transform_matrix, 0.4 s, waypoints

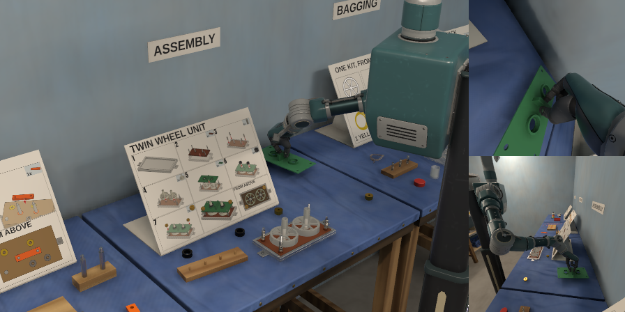R 527 -399 60, -9 -34 -94, 96 -26 1, 0, tips 15 37 124, 16 56 125, 7 45 63, -10 42 57, -22 41 51. Base. Camera -258 1300 980, 44 -78 -45, -87 -50 1
matrix: 0.248 0.965 -0.086 0.527 0.904 -0.262 -0.338 -0.399 -0.349 0.006 -0.937 0.060; gripper: 0.000; thumb: 0.015 0.037 0.124; index: 0.016 0.056 0.125; middle: 0.007 0.045 0.063; ring: -0.010 0.042 0.057; little: -0.022 0.041 0.051
base: 0.000 0.000 0.000

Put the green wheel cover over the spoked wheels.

matrix: 0.054 0.998 -0.017 0.435 0.936 -0.056 -0.348 -0.354 -0.348 0.003 -0.937 0.084; thumb: 0.017 0.055 0.118; index: 0.019 0.040 0.119; middle: 0.006 0.044 0.064; ring: -0.011 0.042 0.057; little: -0.021 0.041 0.051
